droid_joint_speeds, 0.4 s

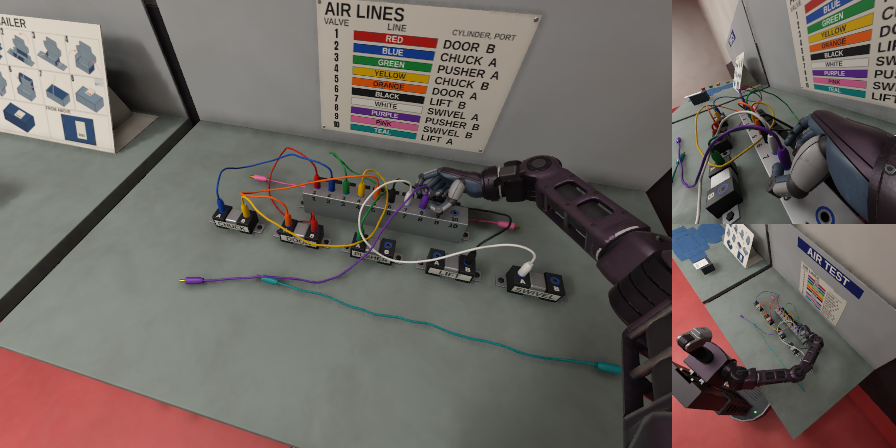R joints 61 46 -68 57 139 -61 -22, 566 -174 77, -33 75 -57, 91 42 4, 16, tips 15 20 91, 14 60 92, 5 36 60, -8 34 52, -18 34 47. Torso joints 674. Base. Head 0 50. Camera 128 -3 531, 64 0 -77, 0 -100 0

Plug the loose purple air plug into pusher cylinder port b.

[0.25, 0.10, -0.01, 0.05, -0.14, -0.11, 0.22, 0.81, 0.000, 0.000, 0.000, 0.000, 0.000, 0.000, 0.000, -0.001, 0.005, 0.000, -0.002, 0.005, 0.000, -0.002, 0.002, 0.000, 0.000, 0.000, 0.000, 0.00, 0.00]
